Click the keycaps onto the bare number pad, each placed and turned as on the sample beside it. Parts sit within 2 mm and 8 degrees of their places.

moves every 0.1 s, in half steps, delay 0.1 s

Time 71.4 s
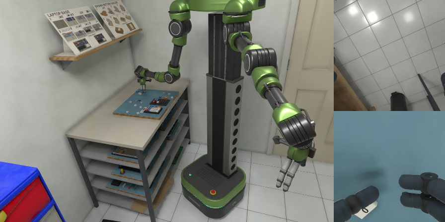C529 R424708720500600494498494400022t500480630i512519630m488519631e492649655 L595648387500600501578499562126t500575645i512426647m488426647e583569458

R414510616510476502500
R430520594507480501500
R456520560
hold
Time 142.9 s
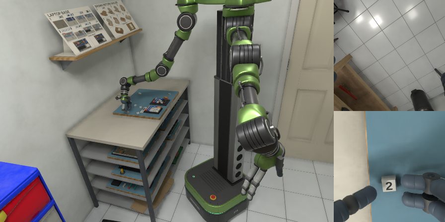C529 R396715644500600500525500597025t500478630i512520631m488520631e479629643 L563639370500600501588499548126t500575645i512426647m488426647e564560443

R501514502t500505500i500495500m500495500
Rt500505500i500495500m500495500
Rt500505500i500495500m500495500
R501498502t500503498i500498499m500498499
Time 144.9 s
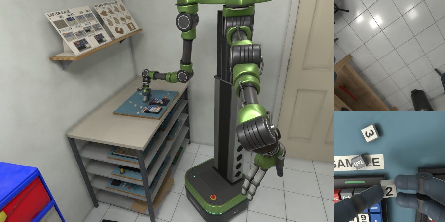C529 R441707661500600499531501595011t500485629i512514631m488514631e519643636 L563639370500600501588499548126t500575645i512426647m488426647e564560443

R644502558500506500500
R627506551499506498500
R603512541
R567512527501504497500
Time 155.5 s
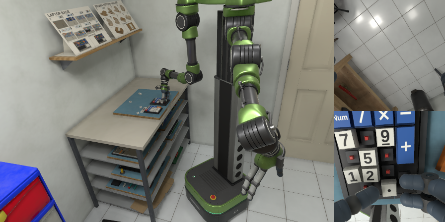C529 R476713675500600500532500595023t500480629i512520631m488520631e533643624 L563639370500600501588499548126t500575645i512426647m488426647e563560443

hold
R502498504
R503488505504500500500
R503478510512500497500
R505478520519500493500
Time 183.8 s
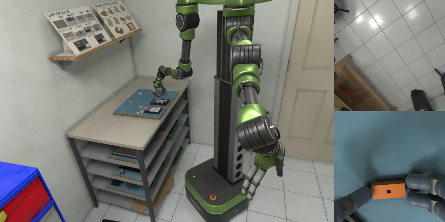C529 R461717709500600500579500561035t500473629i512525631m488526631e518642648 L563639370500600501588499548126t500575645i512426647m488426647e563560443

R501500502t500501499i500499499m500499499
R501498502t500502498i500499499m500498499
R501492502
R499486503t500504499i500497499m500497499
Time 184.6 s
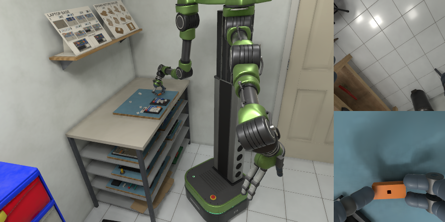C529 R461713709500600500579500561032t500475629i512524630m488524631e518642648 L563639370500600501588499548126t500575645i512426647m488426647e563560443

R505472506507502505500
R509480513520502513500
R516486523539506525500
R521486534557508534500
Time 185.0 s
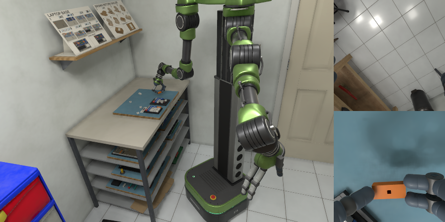C529 R461709710496600506580499561032t500475629i512524630m488524631e520642645 L563639370500600501588499548126t500575645i512426647m488426647e563560443

R526486540569512542500
R528486544576512545500
R527490547577512547500
R527496547578512546500
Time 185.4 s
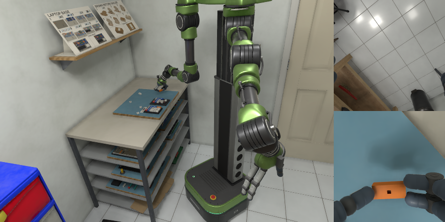C529 R464707717476588541583497555032t500475629i512524630m488524631e529644630 L563639370500600501588499548126t500575645i512426647m488426647e563560443

R526502549578514546500
R528508549578514546500
R530514548576516545500
R529518546572516543500
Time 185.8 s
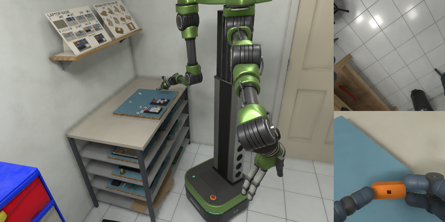C529 R467706725461555574587497549032t500475629i512524630m488524631e533643619 L563639370500600501588499548126t500575645i512426647m488426647e563560443

R527518542564514535500
R524514540554512529500
R519516529537510520500
R513520518521506512500
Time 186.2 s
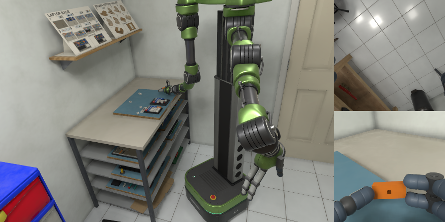C529 R470708731459520589591499542032t500475629i512524630m488524631e530643624 L563639370500600501588499548126t500575645i512426647m488426647e563560443

R508522507
R504520498t500502499
R505514488t500501500i500499500m500499500
R510508480t500499500i500501500m500501500
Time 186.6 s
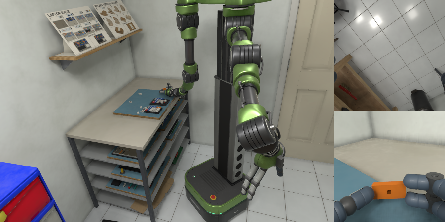C529 R472711732460512591591500540032t500475629i512524630m488524631e528644630 L563639370500600501588499548126t500575645i512426647m488426647e563560443

R514502473t500498500i500502500m500502500
R516500470t500497500i500503500m500503500
R515500468t500496500i500504500m500504500
R515500472t500496500i500505500m500504500
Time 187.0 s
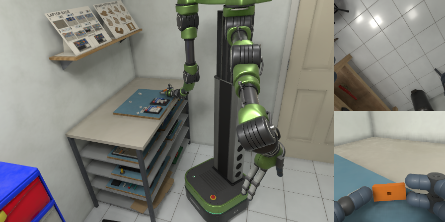C529 R474712727460513591591500541037t500472629i512526630m488527631e529643627 L563639370500600501588499548126t500575645i512426647m488426647e563560443

R510502480
Rm500502500
hold
hold
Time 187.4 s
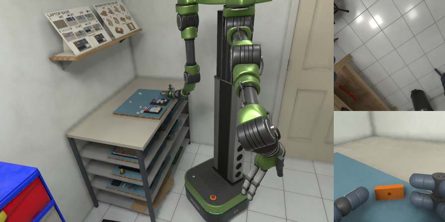C529 R475712724460513591591500541044t500469629i512530631m488530631e530643623 L563639370500600501588499548126t500575645i512426647m488426647e563560443

hold
R501488502
R501474502499500498500
R501460502491500495500
R502454504478500491500
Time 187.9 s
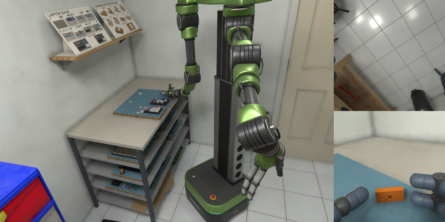C529 R475709724460514591591499541045t500469629i512530631m488530631e531643620 L563639370500600501588499548126t500575645i512426647m488426647e563560443

R499464503458500483500
R500474504443500474500
R499484507431500467500
R502490508422502464500
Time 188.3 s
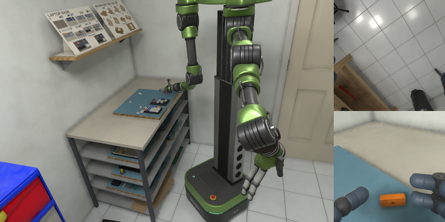C529 R474704724462541583591500542045t500469629i512530631m488530631e533641612 L563639370500600501588499548126t500575645i512426647m488426647e563560443

R503496510419502462500
R505500511416504461500
R505500511416504461500
R505500511416504461500
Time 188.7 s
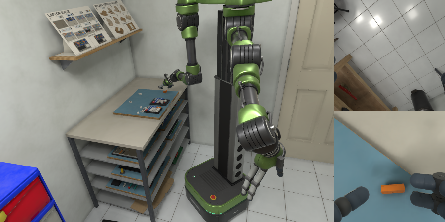C529 R474704724472575560591500542045t500469629i512530631m488530631e532642617 L563639370500600501588499548126t500575645i512426647m488426647e563560443

R504500509416502461500
R503500512418502460500
R508508525437502462500
R516516541457502463500
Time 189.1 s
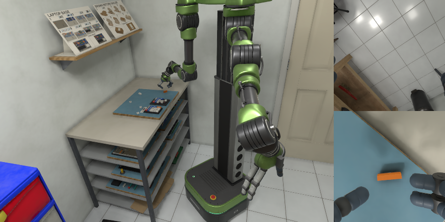C529 R475705725490597522591500541045t500469629i512530631m488530631e526643636 L563639370500600501588499548126t500575645i512426647m488426647e563560443

R522524554476500465500
R521526557484500468500
R517530543491498478500
R511534526496500487500
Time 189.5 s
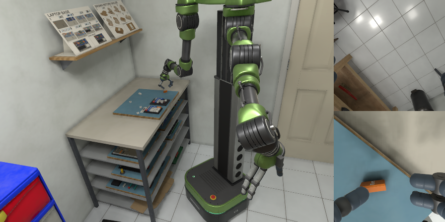C529 R478709732509599507590489541045t500469629i512530631m488530631e520640654 L563639370500600501588499548126t500575645i512426647m488426647e563560443

R505536511
R502532504
R504522498
R504510494
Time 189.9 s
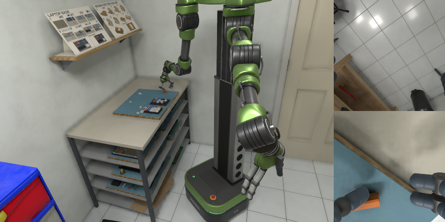C529 R479714734513599505590486541045t500469629i512530631m488530631e517639659 L563639370500600501588499548126t500575645i512426647m488426647e563560443

R506502490
R506496490
R506492490
R506490490
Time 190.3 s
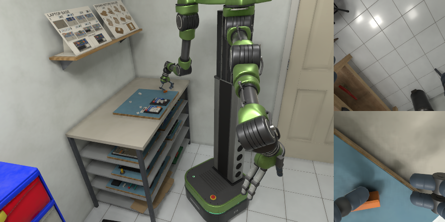C529 R480714732513599506590486541045t500469629i512530631m488530631e518639658 L563639370500600501588499548126t500575645i512426647m488426647e563560443

R508492489
R507496488
R507498488
R507498488
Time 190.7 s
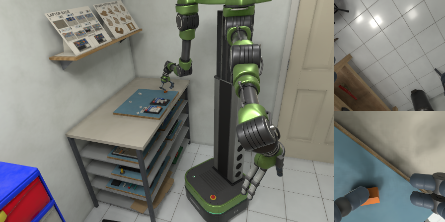C529 R481713730513599506590486541045t500469629i512530631m488530631e519640655 L563639370500600501588499548126t500575645i512426647m488426647e563560443

R507490492
R505480496
R497474495499500503500
R491474491496500506500
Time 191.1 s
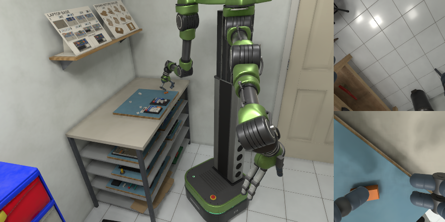C529 R482711728513599506590486541045t500469629i512530631m488530631e520641653 L563639370500600501588499548126t500575645i512426647m488426647e563560443

R481484480495500512500
R475494472491500518500
R474502470491500518500
R478504473493500517500
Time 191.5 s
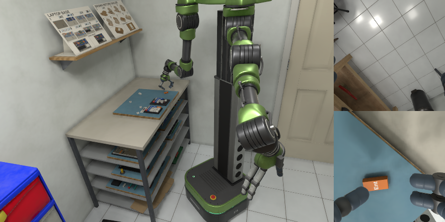C529 R479709725506600503591493542045t500469629i512530631m488530631e520641651 L563639370500600501588499548126t500575645i512426647m488426647e563560443

R485504483495500512500
hold
hold
hold
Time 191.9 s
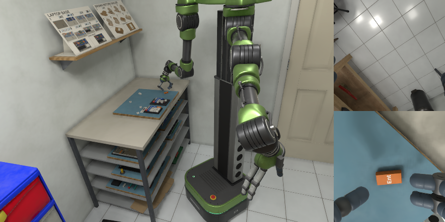C529 R476709722500600500591500542045t500469629i512530631m488530631e521642650 L563639370500600501588499548126t500575645i512426647m488426647e563560443

hold
R501520502
R503538501
R503546501
R503540501t500504500i500496500m500496500
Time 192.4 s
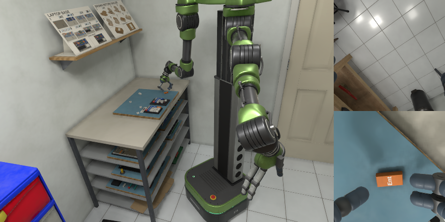C529 R476711722500600500591500542045t500469629i512530631m488530631e521641650 L563639370500600501588499548126t500575645i512426647m488426647e563560443

R501526502t500505500i500495500m500495500
R501518502t500505500i500495500m500495500
Rt500505500i500495500m500495500
Rt500505500i500495500m500495500
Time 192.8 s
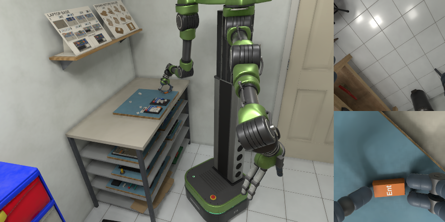C529 R476717722500600500591500542036t500473629i512526630m488526631e521641651 L563639370500600501588499548126t500575645i512426647m488426647e563560443

R501500502500498500500t500502499i500499499m500498499
R501496502t500502498i500499499m500498499
R501492502i500499499
R500484500500500500500t500504499i500497500m500497499
